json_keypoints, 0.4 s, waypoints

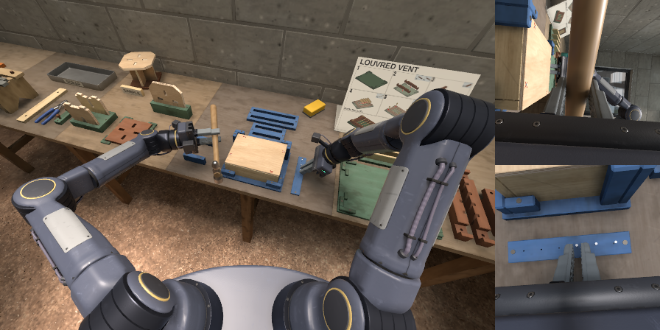R 525 -213 27, 16 50 -85, 95 -30 0, 9. L 577 104 157, 14 -99 0, 0 0 100, 28. Base. Head 0 53. Camera 48 0 700, 60 0 -80, 0 -100 0
{"right": {"points": [505.6, -273.1, 129.3, 511.3, -208.6, 27.2, 539.3, -217.6, 27.4]}, "left": {"points": [559.8, 223.1, 156.9, 576.6, 104.3, 181.0, 576.6, 104.2, 133.3]}, "base": [0.0, 0.0, 0.000], "head": [-0.001, 0.930]}

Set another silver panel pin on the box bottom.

{"right": {"points": [506.8, -274.8, 126.7, 512.6, -209.8, 25.1, 537.8, -217.6, 25.0]}, "left": {"points": [559.8, 223.3, 157.7, 576.7, 104.5, 168.4, 576.4, 104.4, 148.0]}, "base": [0.0, -0.1, 0.000]}
